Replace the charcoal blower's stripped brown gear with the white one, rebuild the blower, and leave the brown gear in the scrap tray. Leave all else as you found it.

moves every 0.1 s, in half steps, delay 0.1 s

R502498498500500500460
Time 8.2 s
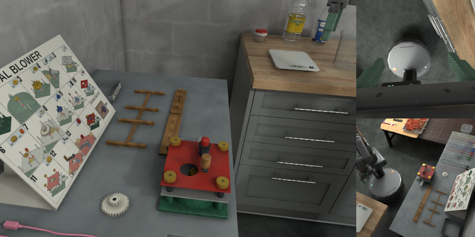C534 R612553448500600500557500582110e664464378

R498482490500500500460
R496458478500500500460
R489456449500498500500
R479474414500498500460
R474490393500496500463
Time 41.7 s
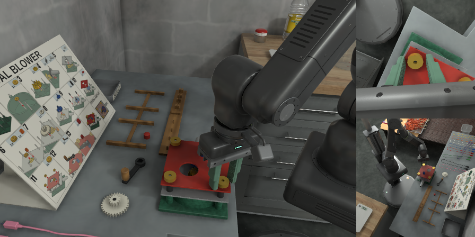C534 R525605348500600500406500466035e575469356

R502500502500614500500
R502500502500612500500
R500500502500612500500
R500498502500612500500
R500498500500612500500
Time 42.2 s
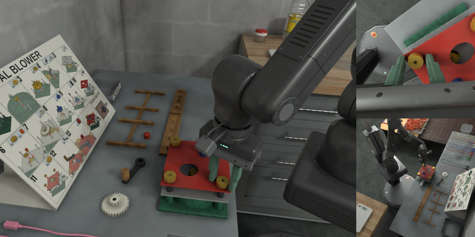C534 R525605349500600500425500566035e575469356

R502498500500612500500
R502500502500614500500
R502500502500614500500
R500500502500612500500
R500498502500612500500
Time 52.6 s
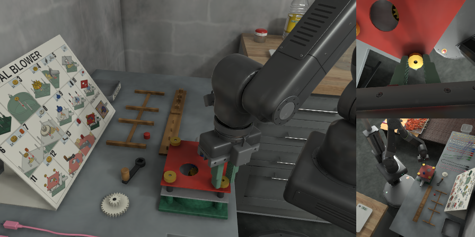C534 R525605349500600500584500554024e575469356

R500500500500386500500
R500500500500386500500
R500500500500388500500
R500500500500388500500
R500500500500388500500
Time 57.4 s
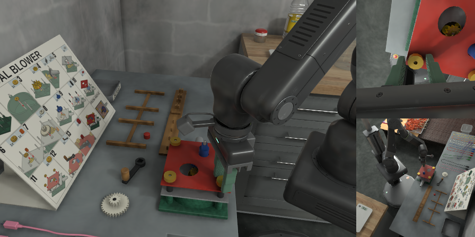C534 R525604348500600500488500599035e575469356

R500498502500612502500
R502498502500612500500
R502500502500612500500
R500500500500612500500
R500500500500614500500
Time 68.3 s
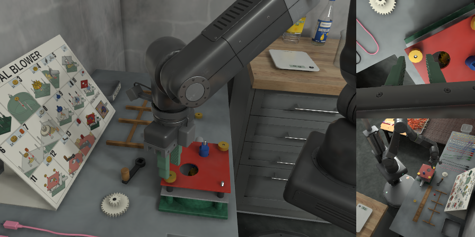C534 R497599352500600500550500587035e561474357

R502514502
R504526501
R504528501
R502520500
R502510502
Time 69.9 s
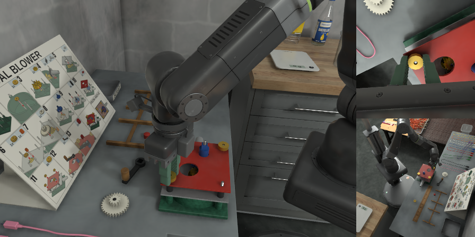C534 R497606352500600500549500587024e557477356

R502498502500412500500
R502498502498392500500
R502498502498388500500
R502498502500386500500
R502498502500386500500
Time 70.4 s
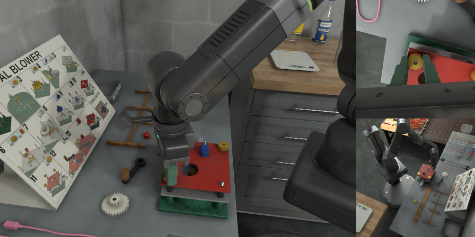C534 R497606352500600500467500594024e557477356

R502498502500388500500
R502498502500388500500
R502498502500388500500
R502498502500388500500
R502498502500388500500
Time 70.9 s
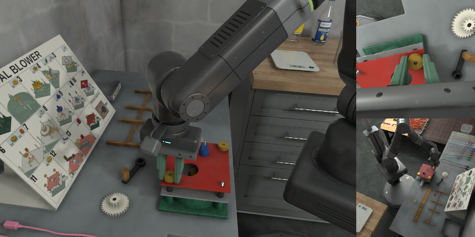C534 R497606352500600500402500518024e558476356

R500498502500388500500
R500498502500388500500
R500498502500386500500
R500498502500386500500
R500498502500388500500
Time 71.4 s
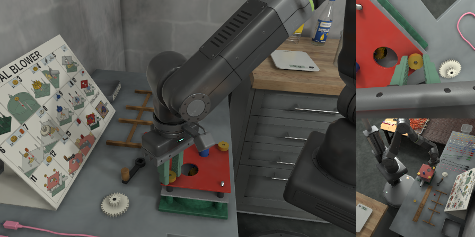C534 R497605352500600500436500423024e558476356

R500498502500388500500
R500498502500396500500
R500498502500434500500
hold
hold
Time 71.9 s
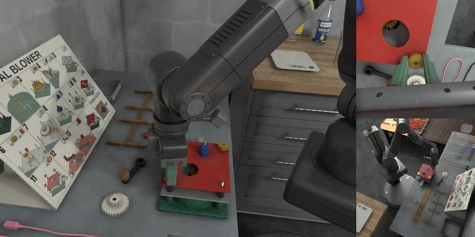C534 R497605352500600500513500401024e558476356

hold
R500498502500500500511
hold
hold
hold
R502498500500526500500
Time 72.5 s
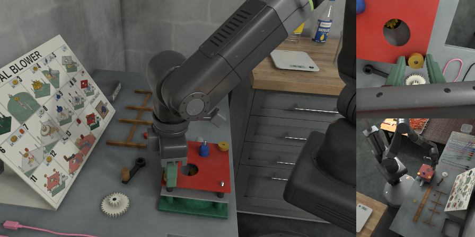C534 R497605352500600500513500401035e558476356

R502498500500570500500
R502498500500602500500
R502498502500612500500
R502500502500612500500
R502500502500614500500
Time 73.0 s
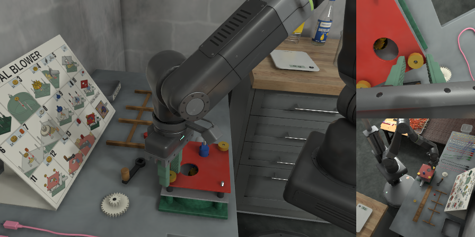C534 R497605352500600500441500419035e558476356

R502500500500614500500
R500498500500612500500
R500498500500612500500
R502498502500612500500
R502498502500612500500
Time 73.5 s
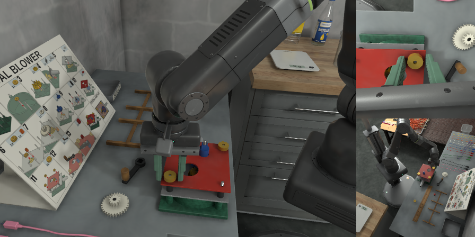C534 R497605352500600500401500512035e558476356

R502498502500614500500
R502500502500614500500
R502500500500612500500
R502498500500612500500
R502498502500612500500
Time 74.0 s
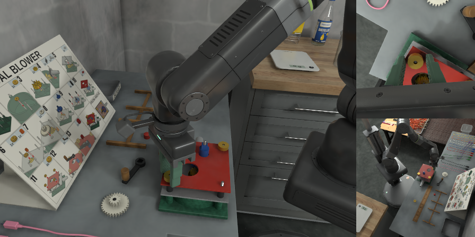C534 R497605352500600500462500592035e558476356

R502498502500612500500
R502500502500614500500
R500500500500614500500
R500500500500612500500
R502498502500612500500
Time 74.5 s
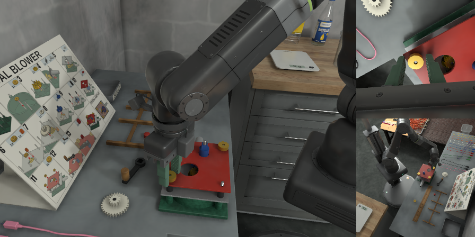C534 R497605352500600500562500578035e558477356

R502498502500612500500
R502498502500612502500
R502498500500612502500
R502498500500612500500
R502500502500614500500
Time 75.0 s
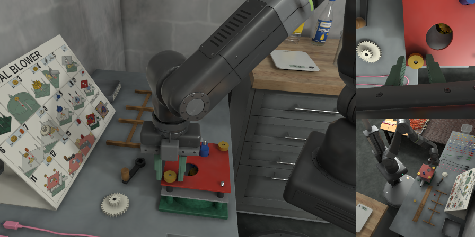C534 R497605352500600500599500485035e558476356

R502500502500588500500
R502498502500542500500
hold
hold
R502498500500500500465
hold
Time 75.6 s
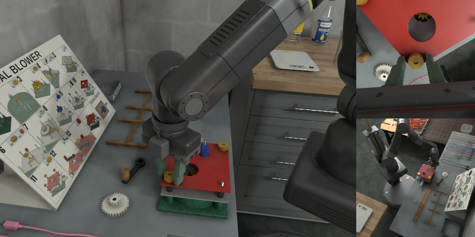C534 R497605352500600500579500439035e558476356

hold
hold
R500500502500492500500
R500500502500452500500
R500500502500410500500
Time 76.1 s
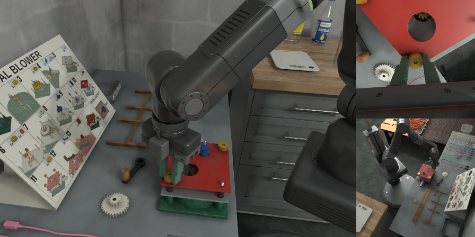C534 R497605352500600500580500440024e558476356

R502500500498392500500
R502500500498388500500
R502500500500386500500
R502500502500386500500
R502500502498388500500
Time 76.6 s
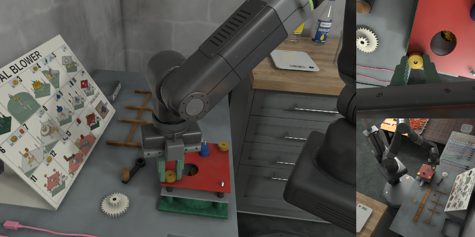C534 R497605352500600500595500531024e558476356

R502500502500388500500
R502500502500388500500
R502500502500386500500
R502500502500386500500
R502500502500388500500
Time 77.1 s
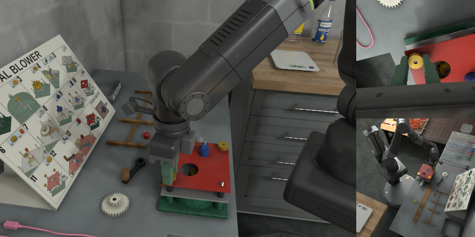C534 R497605352500600500519500598024e558476356

R502500500500388500500
R502500500500386500500
R502500502500386500500
R502500502500388500500
R502500502500388500500
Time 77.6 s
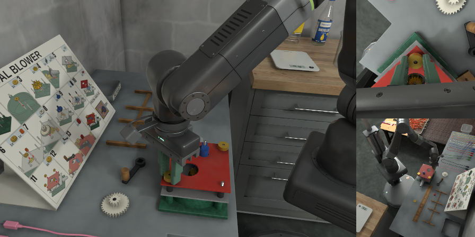C534 R497605352500600500424500565024e558476356

R502500502500388500500
R502500502500388500500
R502500502500386500500
R502500502500386500500
R502500502500388500500
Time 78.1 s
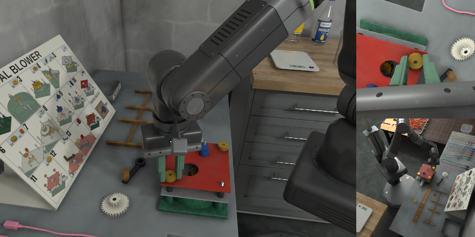C534 R497605352500600500406500466024e558476356

R502500502500388500500
R502500502500386500500
R502498502500386500500
R502498502500396500500
R502500502500434500500
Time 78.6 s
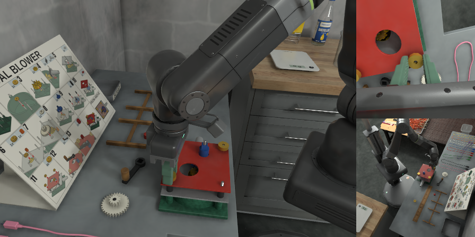C534 R497605352500600500484500401024e558476356

hold
hold
R502500502500500500500
hold
R502500502500500500511
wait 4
